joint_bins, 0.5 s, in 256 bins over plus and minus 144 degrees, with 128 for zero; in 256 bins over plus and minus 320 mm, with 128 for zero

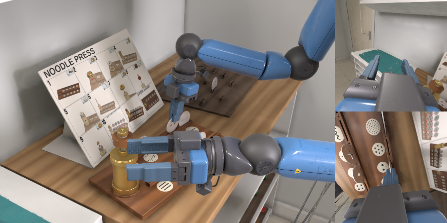R joints -10 12 93 3 -96 -49, 533 -123 85, 14 8 -99, 86 -50 8, 1. L joints 15 -18 118 2 -10 -2, 532 336 269, 97 25 0, 25 -97 -1, 63. Torso joints 805. Base. Camera 384 842 670, 15 -85 -50, -98 -18 1

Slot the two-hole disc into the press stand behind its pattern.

129 130 124 130 127 127 1 128 128 128 128 128 128 172 128 128 128 128
